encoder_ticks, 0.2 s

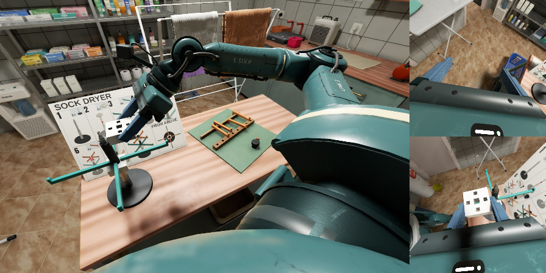R joints 88 68 -78 123 -70 51 -20, 422 -123 309, 25 72 -64, 95 -32 0, 53. L joints 59 121 -54 138 -108 44 47, 375 445 327, 76 14 -63, 18 -98 0, 110. Torso joints 471. Base. Head -43 44. Camera 89 -57 553, 53 -50 -69, -69 -73 0
3046,2816,1162,3448,1249,2626,1823,53,2717,3429,1438,3613,823,2545,2584,110,471,0,0,2048,1553,2543

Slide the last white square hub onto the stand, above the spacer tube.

3047,2813,1161,3446,1247,2626,1824,44,2717,3429,1438,3613,822,2545,2584,110,471,0,0,2048,1553,2543
